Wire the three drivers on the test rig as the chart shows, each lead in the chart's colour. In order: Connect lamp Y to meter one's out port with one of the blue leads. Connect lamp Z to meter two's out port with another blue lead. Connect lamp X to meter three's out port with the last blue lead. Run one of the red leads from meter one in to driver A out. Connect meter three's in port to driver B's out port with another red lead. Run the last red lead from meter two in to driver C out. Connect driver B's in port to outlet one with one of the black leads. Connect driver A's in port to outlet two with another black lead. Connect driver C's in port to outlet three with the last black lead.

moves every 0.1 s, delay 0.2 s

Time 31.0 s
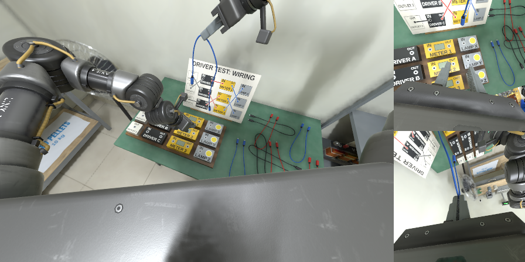C561 R506550350440571537448500415003e607514319 L495632330539584538569500428040e410552320

hold
hold
hold
hold
hold
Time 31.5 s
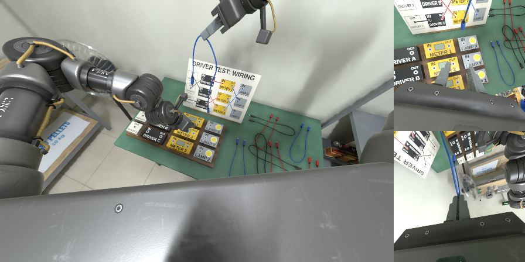C561 R506550350440571537448500415003e607514319 L495632330539584538569500428040e410552320

hold
hold
hold
hold
hold
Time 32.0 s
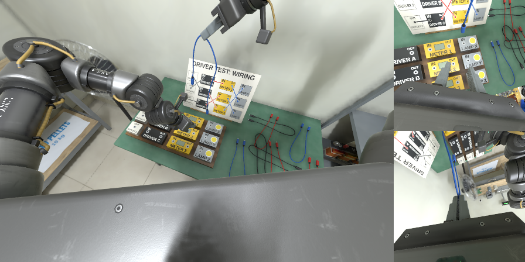C561 R506550350440571537448500415003e607514319 L495632330539584538569500428040e410552320

hold
hold
hold
hold
hold
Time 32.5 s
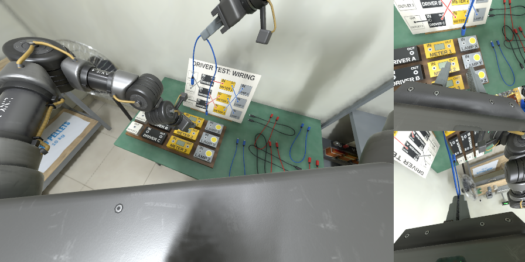C561 R506550350440571537448500415003e607514319 L495632330539584538569500428040e410552320

hold
hold
hold
hold
hold
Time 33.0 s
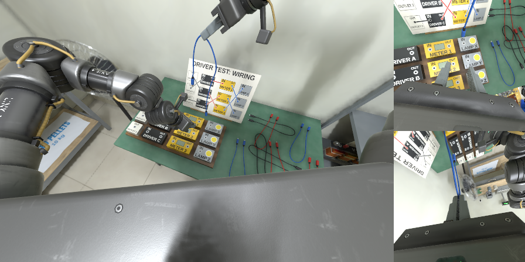C561 R506550350440571537448500415003e607514319 L495632330539584538569500428040e410552320

hold
hold
hold
hold
hold
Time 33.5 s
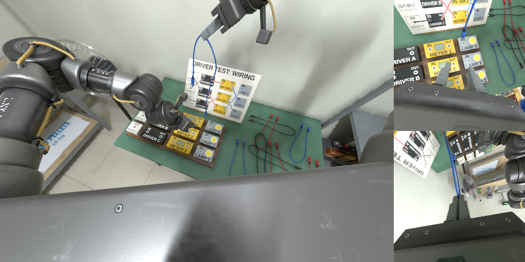C561 R506550350440571537448500415003e607514319 L495632330539584538569500428040e410552320

hold
hold
hold
hold
hold
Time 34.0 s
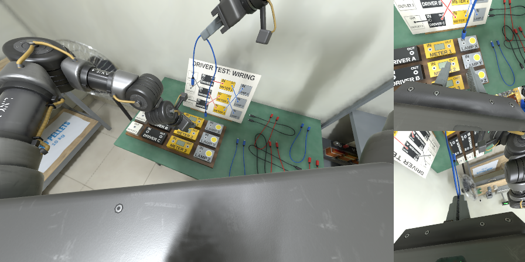C561 R506550350440571537448500415003e607514319 L495632330539584538569500428040e410552320

L503503502
L506508506
L511515511
L515519514
L514517513
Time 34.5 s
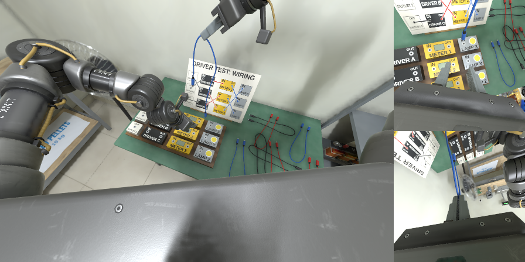C561 R506550350440571537448500415003e607514319 L496633332539584538569500428040e411554320

L509512509
L504505504
hold
L500499499
hold
